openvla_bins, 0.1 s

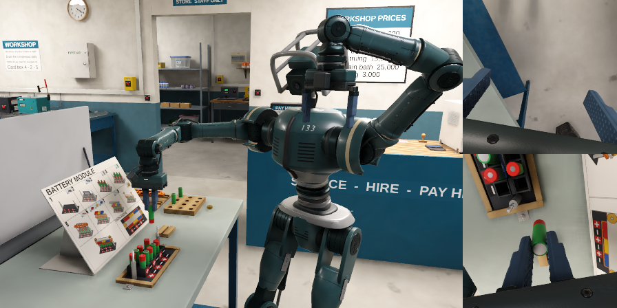R -279 183 1200, -1 97 24, -98 -6 21, 17. L 234 -83 849, -1 97 23, 68 17 -71, 110. Base. Camera 610, 1 -97 -23

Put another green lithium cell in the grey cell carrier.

127 133 109 128 128 128 0 128 128 128 128 128 128 255 128 128 128
